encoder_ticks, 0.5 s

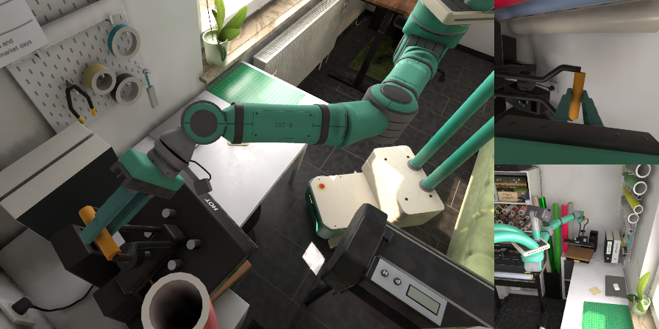R joints -52 100 88 52 125 48 41, 943 472 484, 75 48 -46, 39 25 89, 24. Camera 734 690 985, -13 -55 -83, -99 15 5
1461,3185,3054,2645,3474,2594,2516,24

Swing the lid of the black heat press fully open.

1553,3159,3059,2447,3501,2465,2570,0
